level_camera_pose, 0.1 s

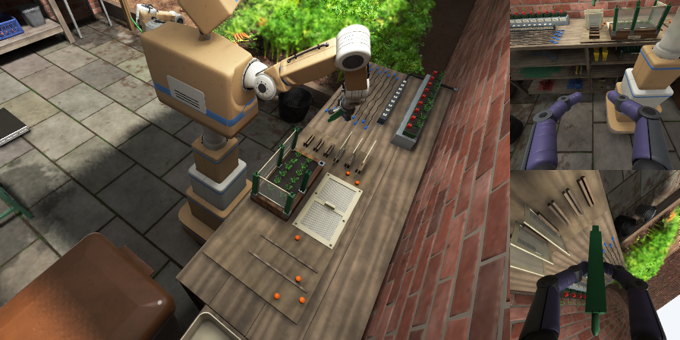R 437 766 948, 18 80 58, -39 -48 79, 14, tips 0 -15 144, 0 15 145. L -237 834 1438, 71 51 -48, -56 0 -83, 38, tips 0 28 146, 0 -27 146. Base. Camera 1073, 3 79 61, 100 -4 0
R609691487518580558461452579014t500500500i500500500 L441708609571551452444500417038t500500500i500500500 B500500500

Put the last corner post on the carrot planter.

R607693483511584552436465569000t500534479i500450459 L441708609571551452444500417039i500500501
